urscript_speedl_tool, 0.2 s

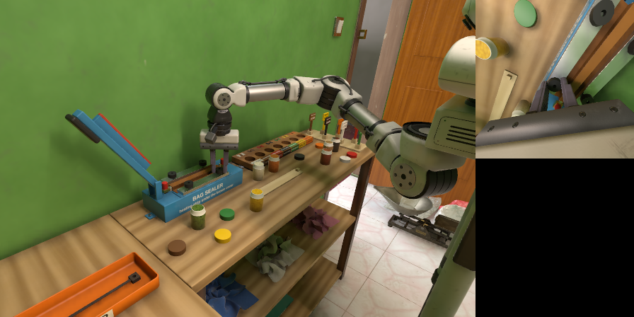R -41 410 805, 1 100 2, -100 1 -1, 24. Base. Camera 495, 2 42 91, 100 -4 0

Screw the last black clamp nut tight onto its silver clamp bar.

speedl(in_tool([0.000, 0.000, 0.000, 0.02, -0.02, 2.15]), a=5)
rq_move(206)
set_base([0.000, 0.000, 0.00])
